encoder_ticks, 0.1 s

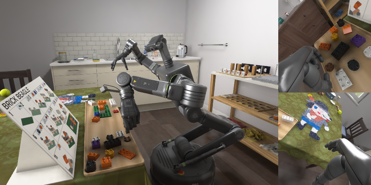R joints 146 62 -79 120 -87 98 -121, 473 -243 208, 0 0 -100, 100 0 0, 96, tips 15 -12 123, 21 106 124, 4 106 125, -13 107 122, -28 104 102. L joints 138 78 -107 108 64 -115 113, 474 516 43, 0 0 -100, 6 -100 0, 21, tips 17 -21 107, 17 -71 108, 6 -43 74, -10 -40 66, -21 -39 60. Torso joints 69. Base. Camera 507 1195 403, -13 -96 -27, -99 14 -2
3710,2752,1146,3416,1061,3163,666,96,15,-12,123,21,106,124,4,106,125,-13,107,122,-28,104,102,3622,2939,836,3274,2778,738,3333,21,17,-21,107,17,-71,108,6,-43,74,-10,-40,66,-21,-39,60,69,0,0,2048

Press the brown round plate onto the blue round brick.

3715,2751,1149,3414,1064,3167,665,96,15,-12,123,21,106,124,4,106,125,-13,107,122,-28,104,102,3622,2951,805,3268,2768,751,3360,21,17,-21,107,17,-71,108,6,-44,74,-10,-40,66,-21,-39,60,67,0,0,2048
